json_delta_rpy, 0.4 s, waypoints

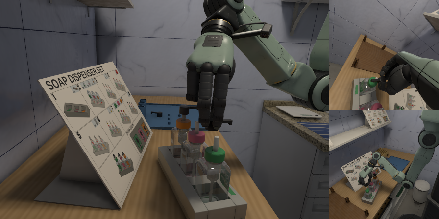R 370 331 204, -1 7 -100, -4 100 7, 17, tips 20 38 149, 30 74 150, 8 74 150, -13 51 70. Base. Camera 295 766 341, 36 -89 -28, -92 -39 4

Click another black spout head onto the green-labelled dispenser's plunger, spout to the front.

{"arm": {"position": {"x": -10.7, "y": 0.2, "z": -6.4}, "rotation": {"roll": 14.9, "pitch": 0.1, "yaw": 1.9}, "grip": 0.02, "thumb": {"thumb_x": -0.1, "thumb_y": 6.8, "thumb_z": -1.6}, "index": {"index_x": -0.5, "index_y": -2.6, "index_z": -0.7}, "middle": {"middle_x": -0.2, "middle_y": -4.7, "middle_z": -1.8}, "ring": {"ring_x": 0.0, "ring_y": 0.0, "ring_z": -0.1}}, "base": {"forward": 0.1, "left": 0.0, "turn_left": 0.0}}
